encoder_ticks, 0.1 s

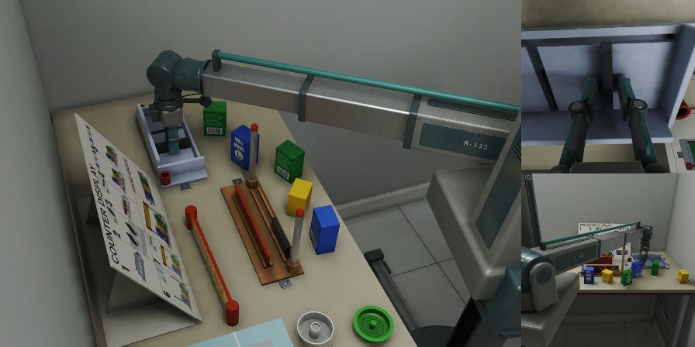R joints -62 86 209 209 0 -86 -40, 460 774 896, 0 0 -100, -98 -20 0, 24. Torso joints 691. Base. Camera -703 764 1963, 69 -13 -71, -15 -99 4
1342,3030,209,209,2049,1066,1596,24,691,0,0,2048

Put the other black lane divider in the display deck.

1342,3047,208,208,2049,1050,1596,24,691,0,0,2048
